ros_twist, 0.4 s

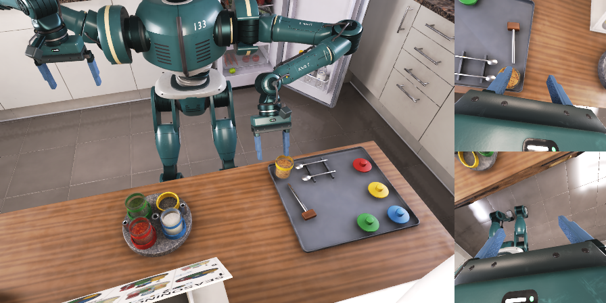R 297 -291 329, 0 0 -100, 0 -100 0, 110. L 440 246 122, 54 4 -84, 7 -100 0, 72. Base. Camera 1024 58 785, -68 6 -73, 10 99 -2

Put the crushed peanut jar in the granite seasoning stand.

right_twist: {linear: {x: 0.000, y: 0.000, z: 0.000}, angular: {x: 0.00, y: 0.00, z: 0.00}}
right_gripper: {position: 0.110}
left_twist: {linear: {x: -0.022, y: 0.094, z: -0.023}, angular: {x: 0.01, y: -0.03, z: 0.16}}
left_gripper: {position: 0.072}
cmd_vel: {linear: {x: 0.000, y: 0.000}, angular: {z: 0.000}}
